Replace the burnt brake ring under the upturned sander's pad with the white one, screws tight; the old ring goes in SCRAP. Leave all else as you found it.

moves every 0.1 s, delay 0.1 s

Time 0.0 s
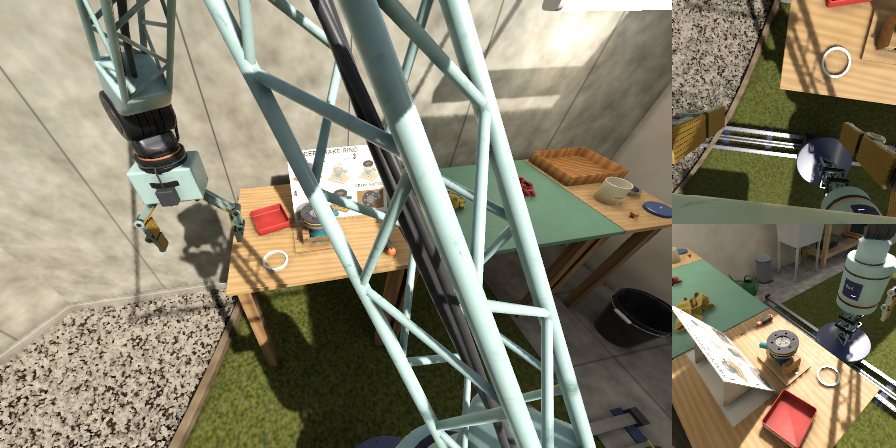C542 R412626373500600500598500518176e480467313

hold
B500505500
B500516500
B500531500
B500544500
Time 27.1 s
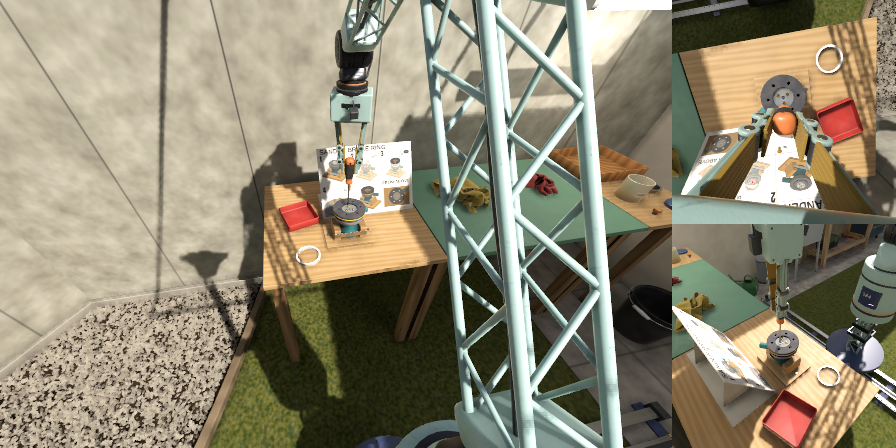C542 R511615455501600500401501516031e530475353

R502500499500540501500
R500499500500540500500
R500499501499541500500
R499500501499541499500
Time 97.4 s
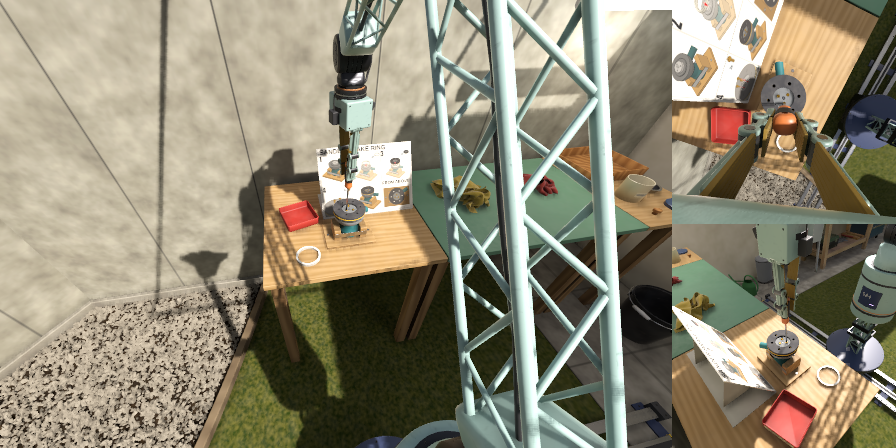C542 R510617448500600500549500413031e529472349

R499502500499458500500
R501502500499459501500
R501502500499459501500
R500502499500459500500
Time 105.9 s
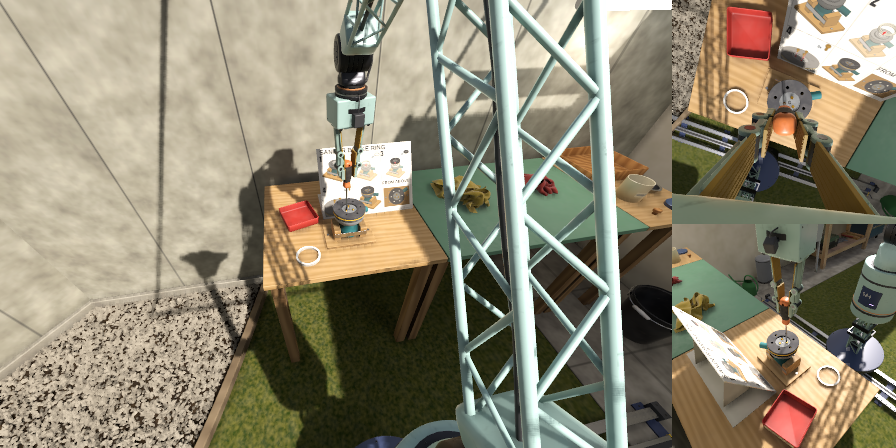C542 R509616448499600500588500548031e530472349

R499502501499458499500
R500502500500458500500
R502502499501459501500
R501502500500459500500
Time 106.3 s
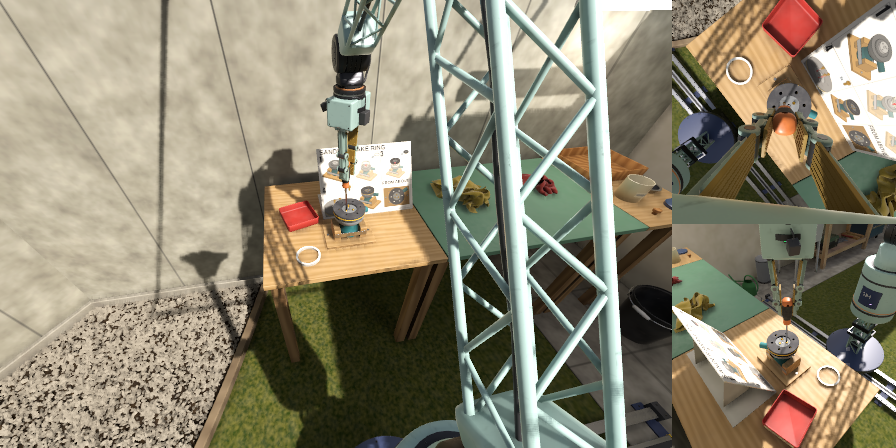C542 R509616448500600500544500590031e529472349

R501502500500458500500
R499502501500459499500
R499502499501459499500
R500502501500459500500
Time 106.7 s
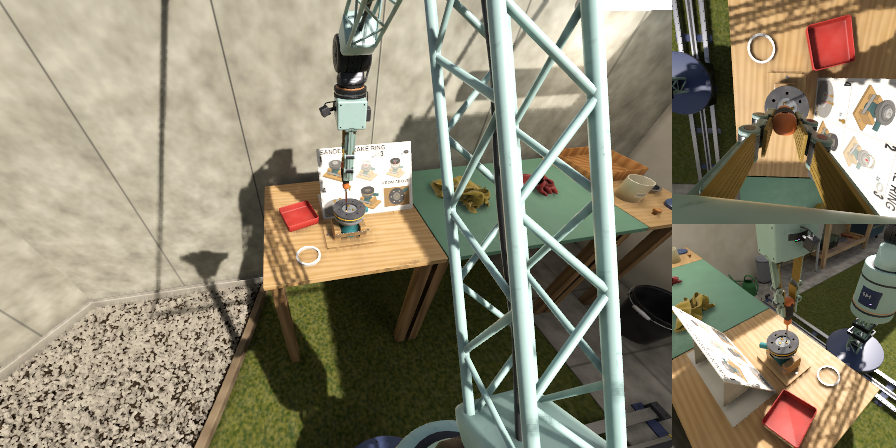C542 R509616448500600500485500599031e529472349

R500502501500459500500
R500502501500459500500
R500502500501458500500
R501502500501458501500
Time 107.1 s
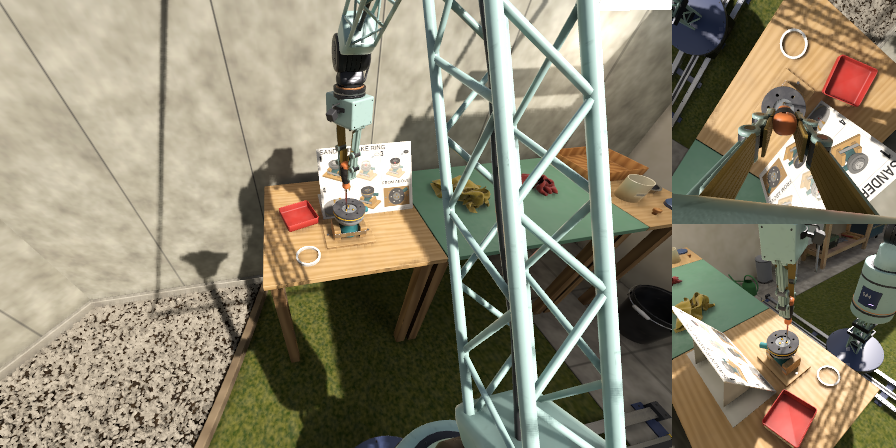C542 R509616448501600499431501572031e529472349

R501502502500459501500
R499502500501459500500
R499500499502465500500
R499496500501481500500
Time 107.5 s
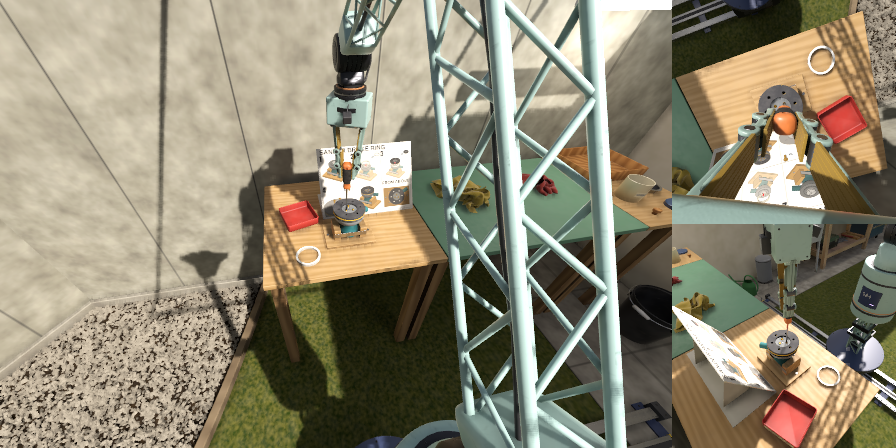C542 R509616448501600500402501519031e529472349

R500493501500501501500
R500493501500521501500
R501496499501535501500
R499500501500541500500
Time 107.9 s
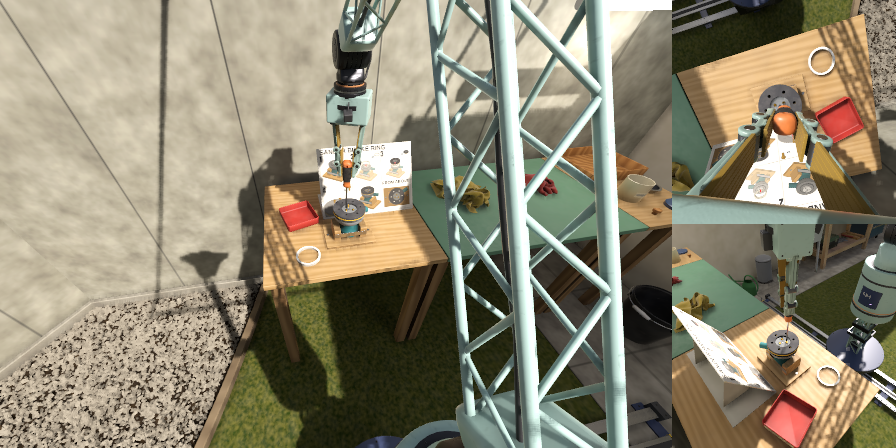C542 R509614448500600500405500530031e529471348

R500500499500541500500
R500500499500541500500
R500500499500541500500
R499499501500540500500
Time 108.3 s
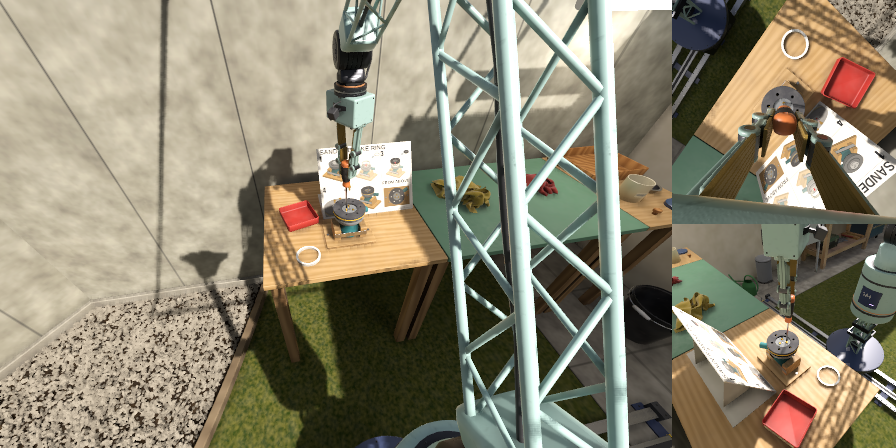C542 R509615448500600500439500580031e529471347

R499500502499540500500
R500499501499541500500
R500500500500541500500
R500500500500541500500
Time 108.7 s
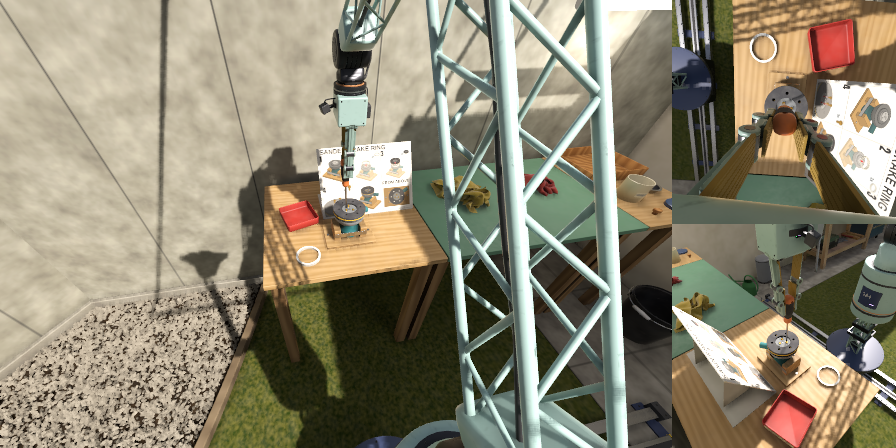C542 R509614448500600500496500600031e529471348

R500500501500541500500
R500500501500541500500
R500500500500541500500
R500500500500541500500
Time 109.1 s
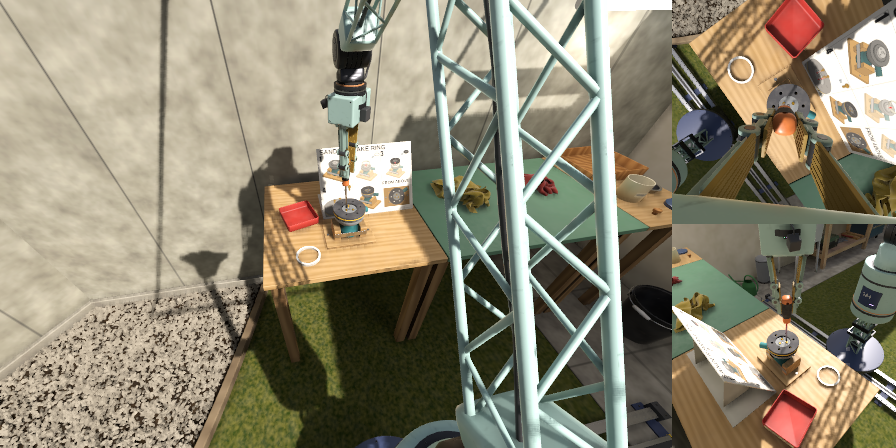C542 R509614449500600500554500584031e529471348

R501500500500541500500
R501500500500541500500
R500499500500541500500
R500499500500541500500
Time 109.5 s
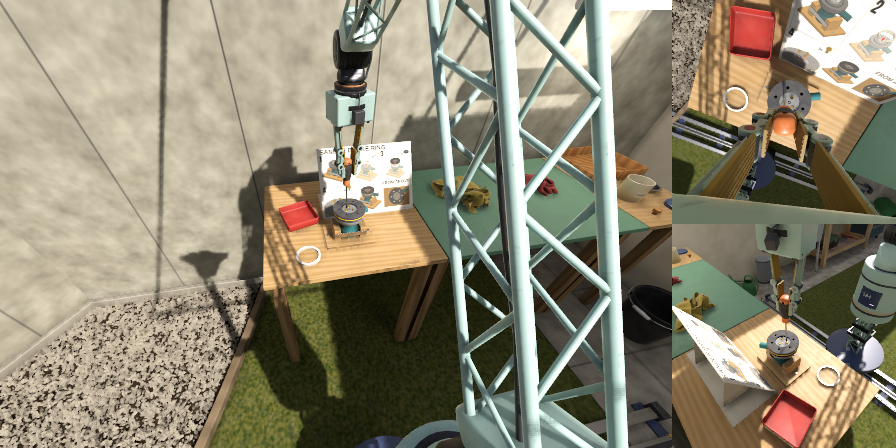C542 R509614449500600500593500538031e530471348

R500500500500541500500
R501500500500541500500
R501500500500541500500
R500499500500541500500
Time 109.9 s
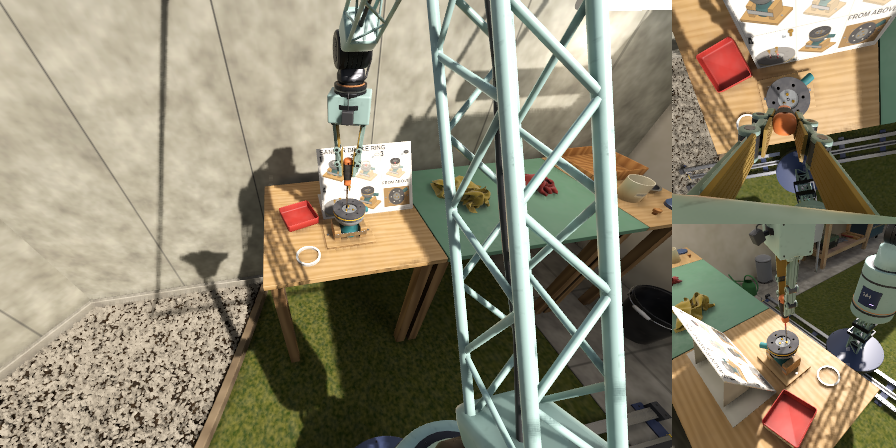C542 R510614449500600500597500478031e530471348

R500500500500541500500
R500500500500541500500
R500500500500540500500
R500499499500541500500
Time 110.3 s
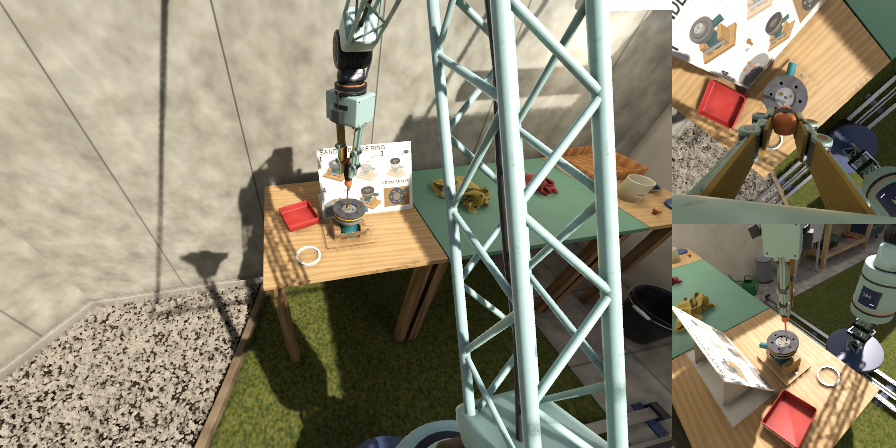C542 R510614449500600500567500426031e530471348

R501500499500541500500
R501500500500541500500
R500500500500541500500
R500499499500541500500
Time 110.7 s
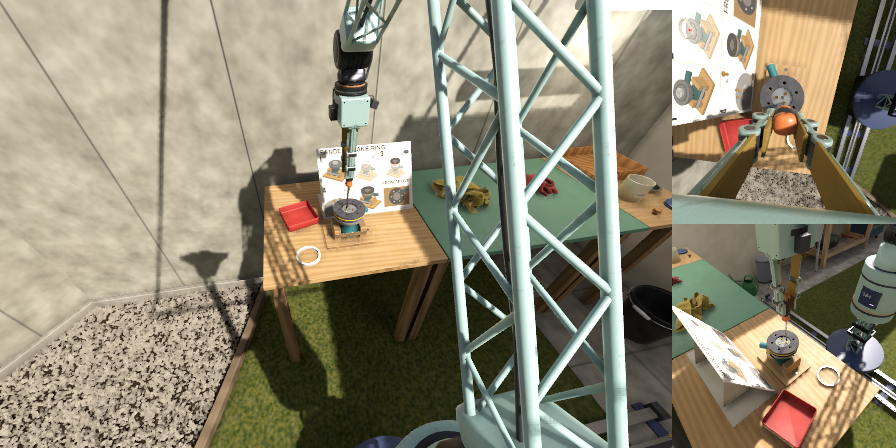C542 R510614448500600500512500401031e530471348

R500499500500533500500
R500500500500517500500
hold
hold
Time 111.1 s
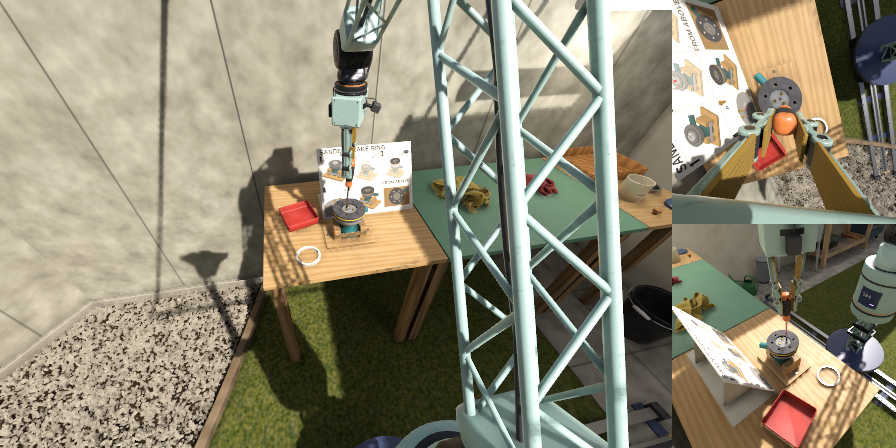C542 R510615448500600500474500403031e530471348

R500499500500500500500
R500501501
R499504501
R499506500
R500506500500501500500
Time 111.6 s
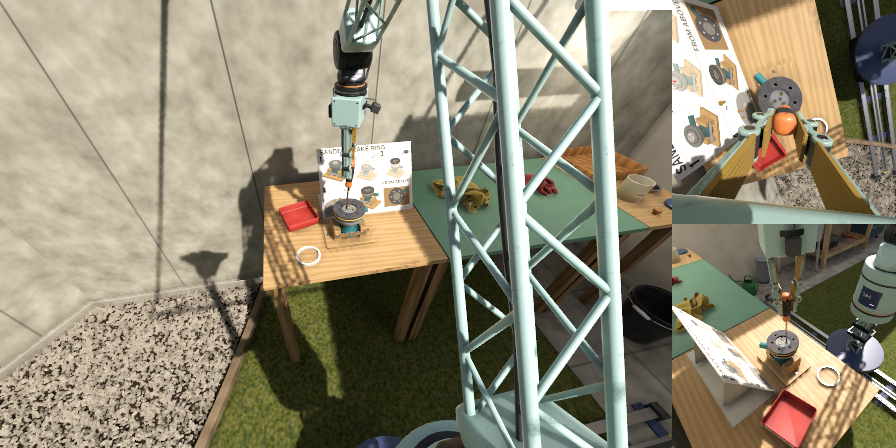C542 R510615448500600500474500403031e530472348

R501504499500493501500
R501502499500476501500
R499502499500464500500
R498502499500459499500
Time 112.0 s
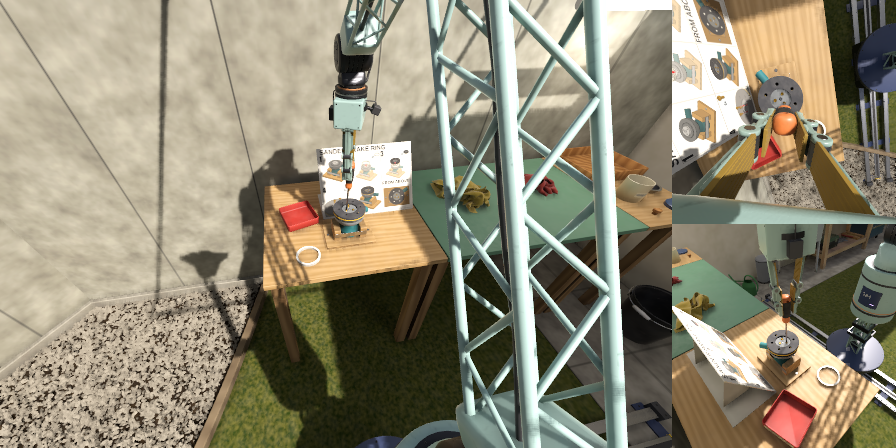C542 R510616448499600500489500401031e530472348

R498502501499458499500
R501502500499458501500
R500502500499459501500
R501502499500459501500
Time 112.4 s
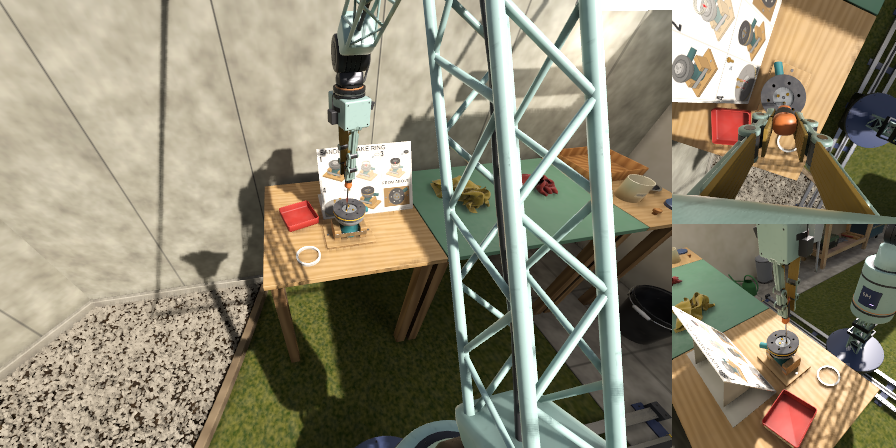C542 R509616448500600500547500412031e529472349

R500502499500458500500
R500502499500458500500
R500502500500458500500
R500502501499459500500
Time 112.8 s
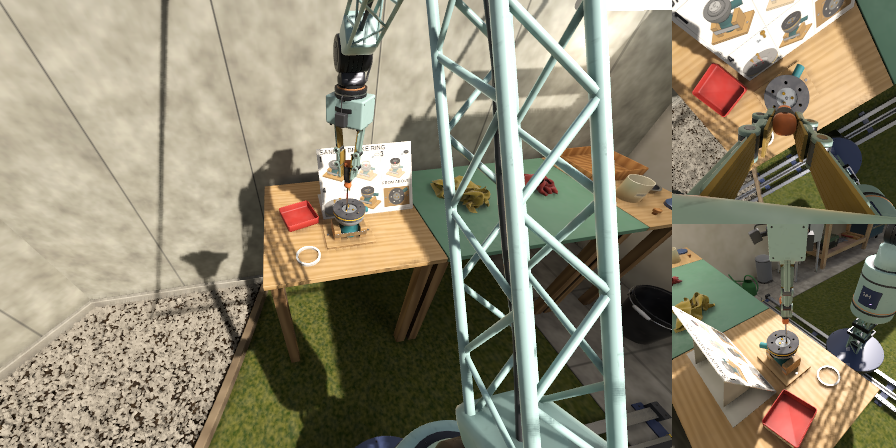C542 R509616448499600500589501455031e530472349

R500502500500459500500
R500502500500458500500
R500502499501458500500
R500502500500459500500
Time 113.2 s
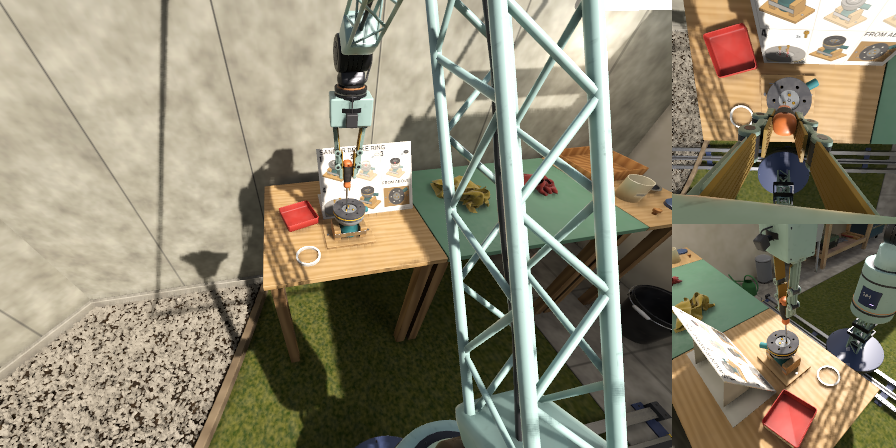C542 R509616448500600500599500515031e530472349

R500502500500459500500
R500502501500459500500
R500502501500458500500
R500502499501458500500
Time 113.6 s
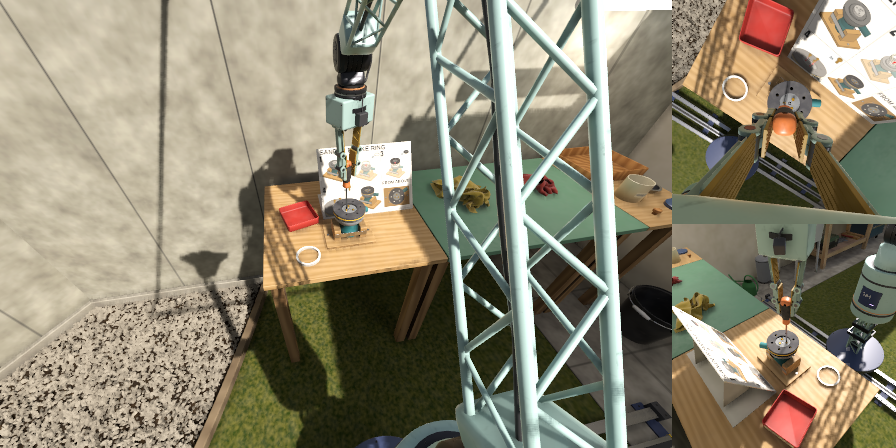C542 R509616448500600499573500569031e529472349

R499502499501459500500
R499502501500459500500
R500502500500458500500
R501502501500458501500
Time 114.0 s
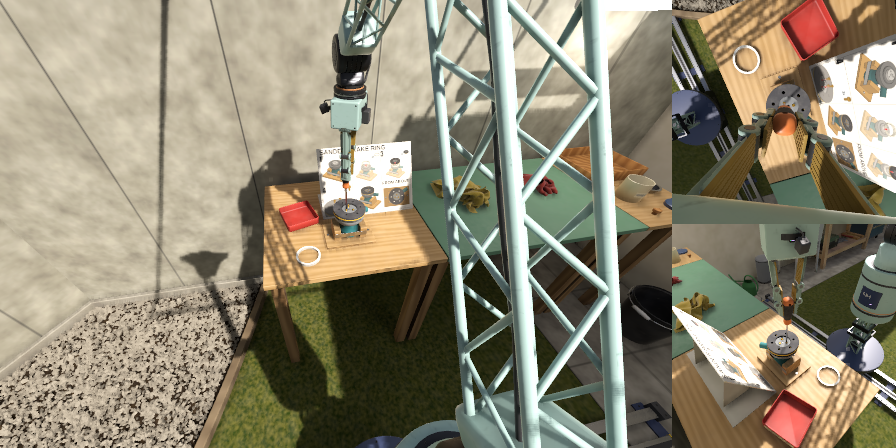C542 R509616448500600500520500598031e529472349

R501502499501459501500
R500502501500459500500
R500502501500459500500
R500502499501459500500
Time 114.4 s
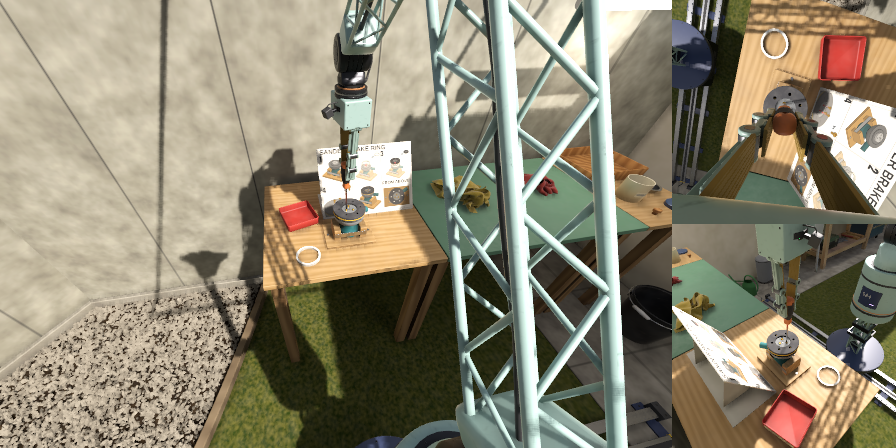C542 R509616448500600500460500591031e530472349

R499502501500459500500
R499502501500458500500
R499502501500458500500
R500502499501459501500
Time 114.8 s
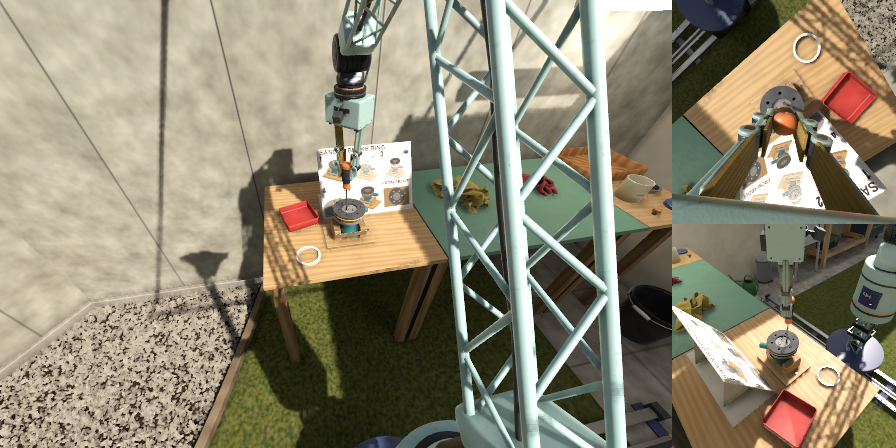C542 R509616448501600499414501551031e529472349

R500500499501468501500
R500495501500484501500
R500492501500505501500
R500493499501526501500
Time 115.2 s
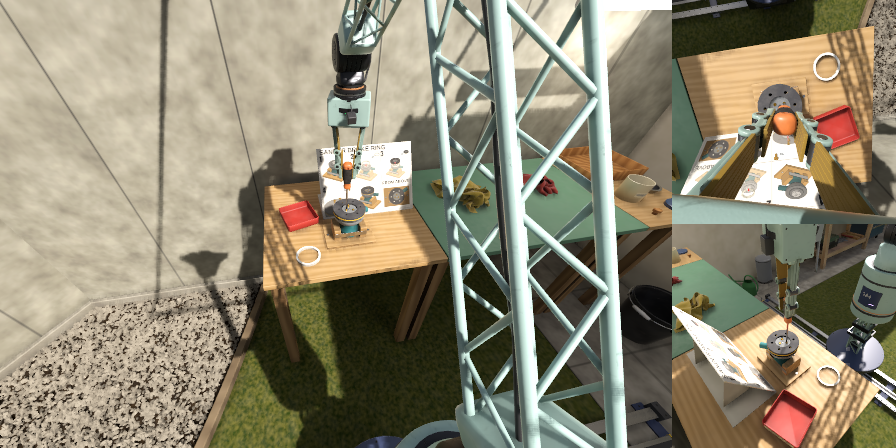C542 R509616448501600499400501509031e529472348

R500498499501538500500
R500501500500541500500
R501499501499540500500
R500499501499540500500
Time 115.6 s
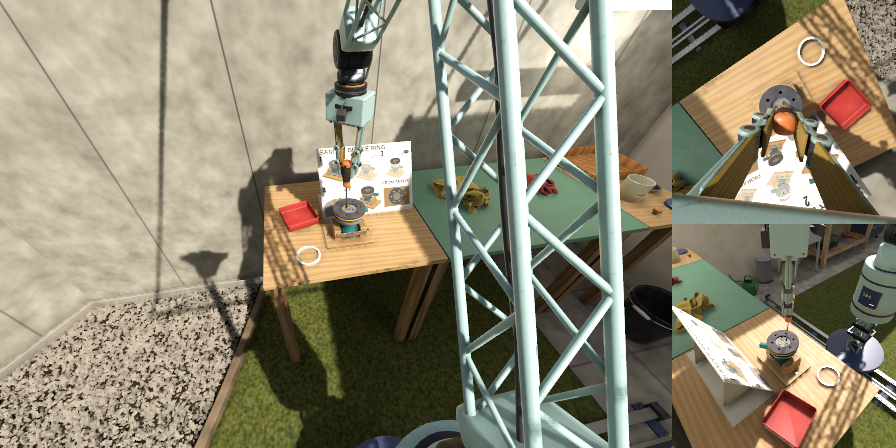C542 R509614448500600500416500554031e530471347

R500500499500541500500
R499500499500541499500
R499500500500541499500
R499500501500541500500
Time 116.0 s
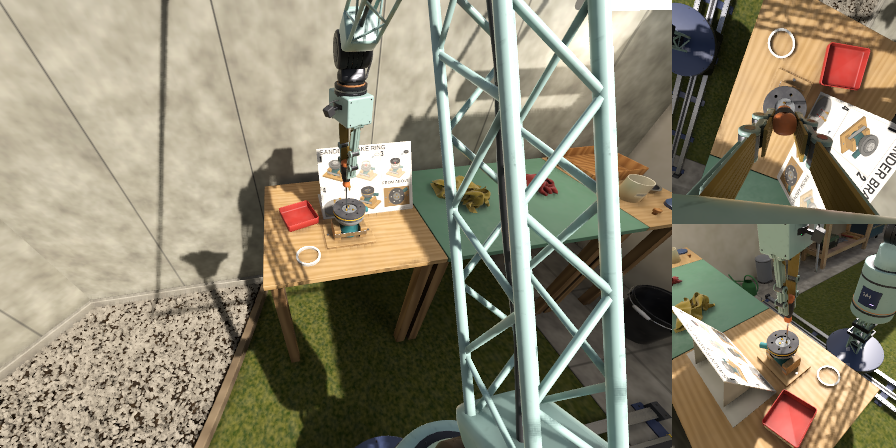C542 R509614448500600500462500592031e530471348

R500500500500541500500
R500499500500540500500
R500500501500540500500
R500500500500541500500
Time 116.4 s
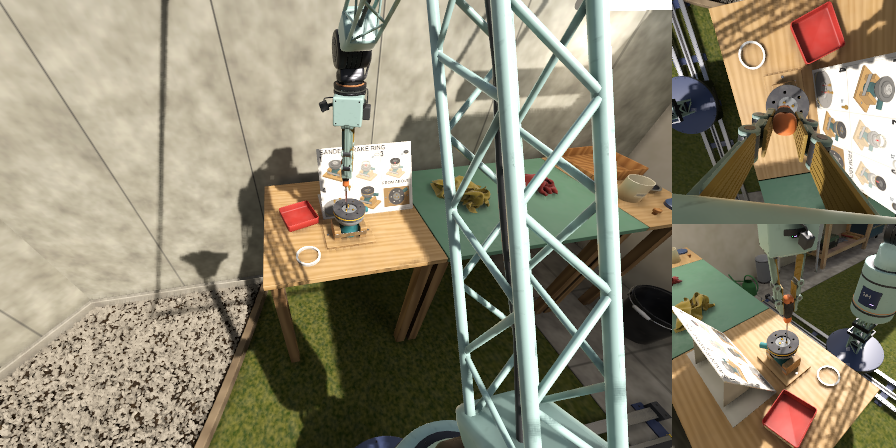C542 R509614448500600500521500598031e529471348

R500500500500541500500
R500499500500541500500
R500500500500541500500
R500500500500541500500
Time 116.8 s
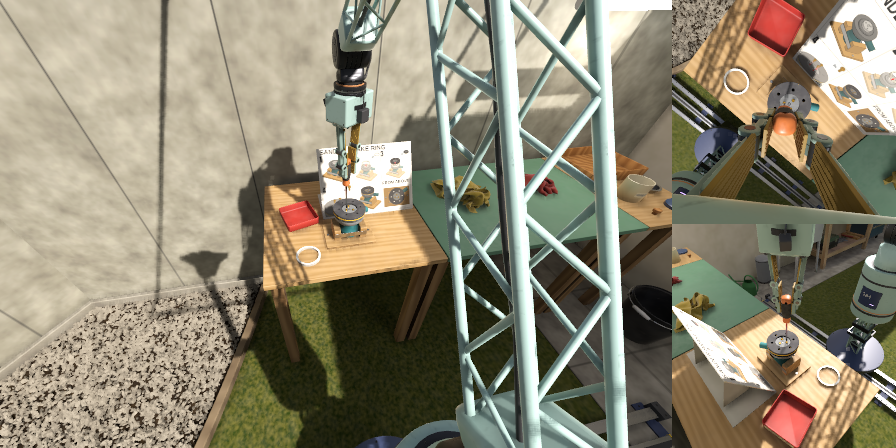C542 R509614448500600500574500568031e529471348

R500500501500541500500
R500500500500541500500
R500500500500541500500
R500500500500541500500
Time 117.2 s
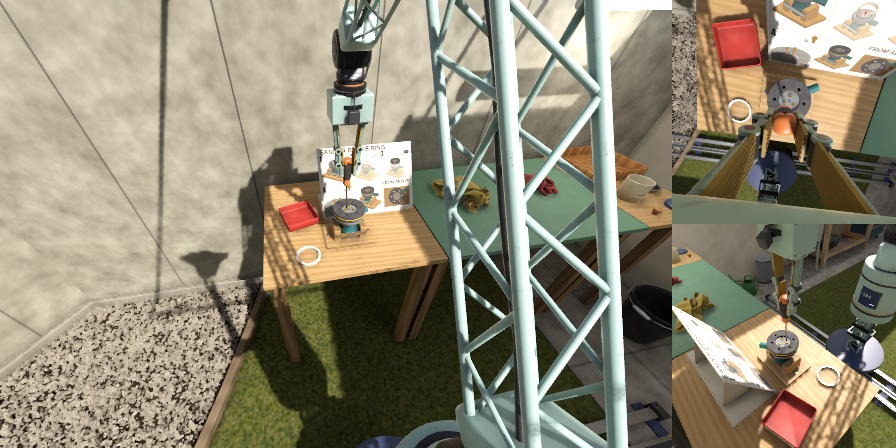C542 R509614448500600500599500513031e529471348

R500499500500541500500
R501499500500541500500
R501500500500541500500
R500500500500541500500
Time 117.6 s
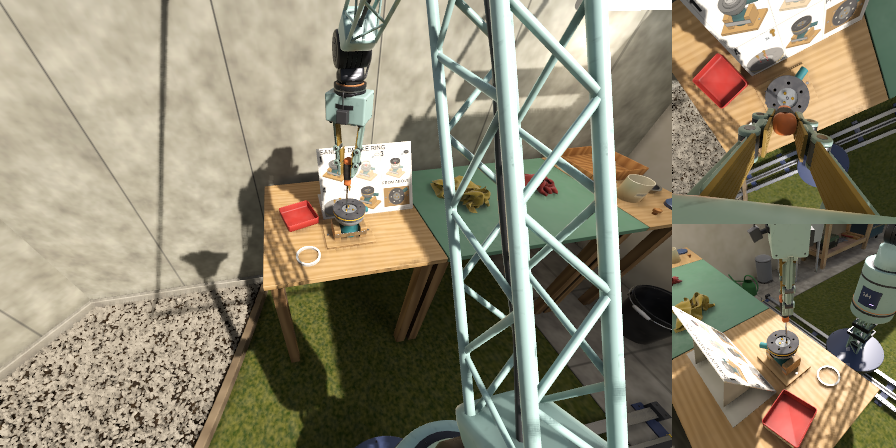C542 R509614448500600500589500454031e529471348

R500500500500541500500
R500499500500541500500
R500500500500541500500
R500500500500541500500
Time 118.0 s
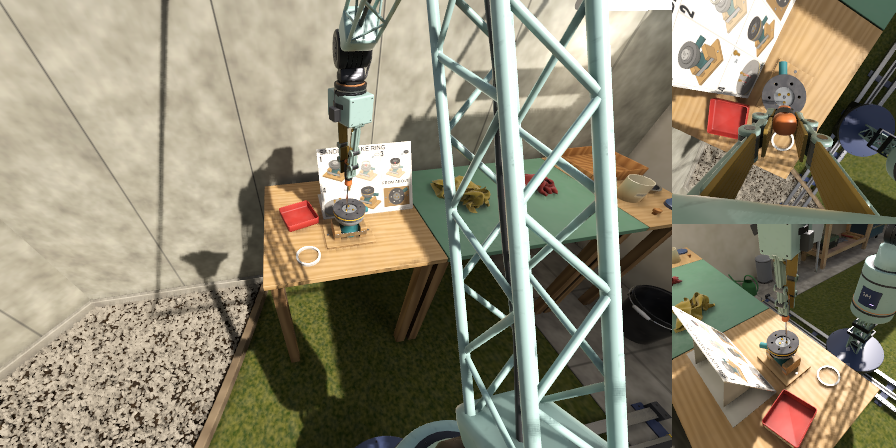C542 R509614449500600500546500411031e530471348

R501500500500541500500
R501500500500541500500
R500500500500530500500
R500499500500514500500
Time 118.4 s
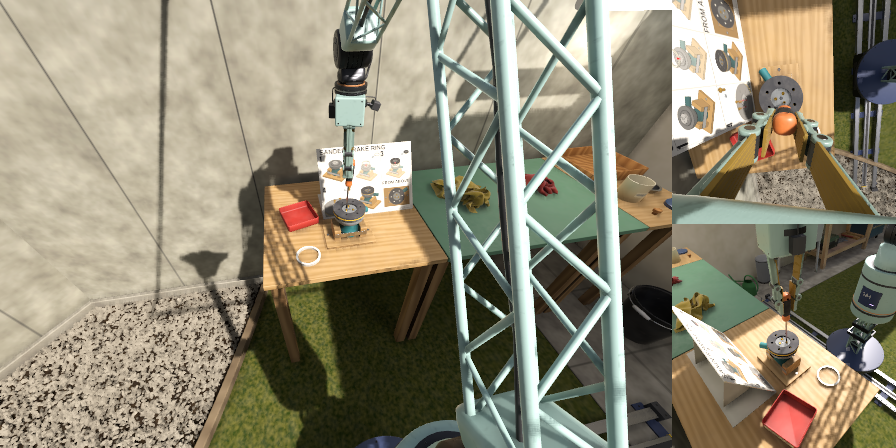C542 R510614448500600500486500401031e530471348

hold
hold
R500501500
R500503500
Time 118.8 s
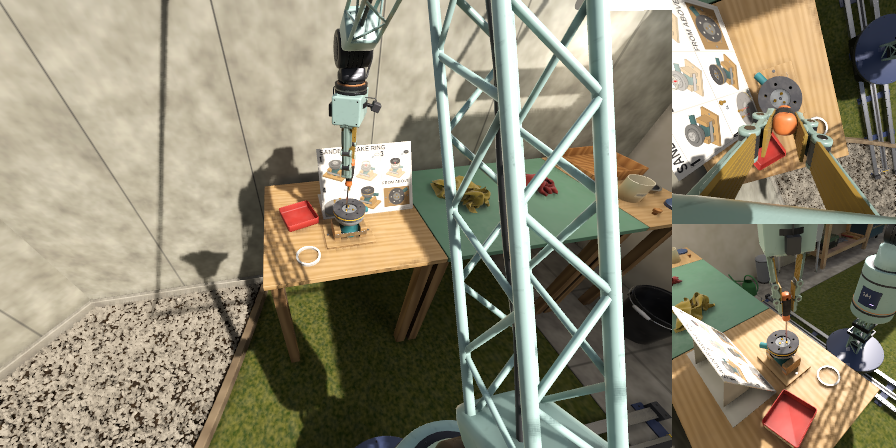C542 R510614449500600500474500403031e530471348

R500506500
R500506500
R500505500500498500500
R499503500500484500500
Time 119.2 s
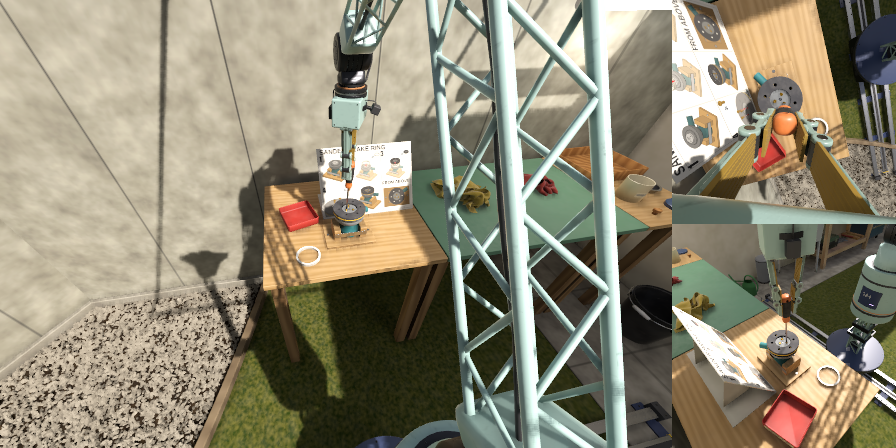C542 R510616449500600500474500403031e530472349

R499502500500468500500
R499502500500459500500
R500502500500458501500
R501502500500458501500
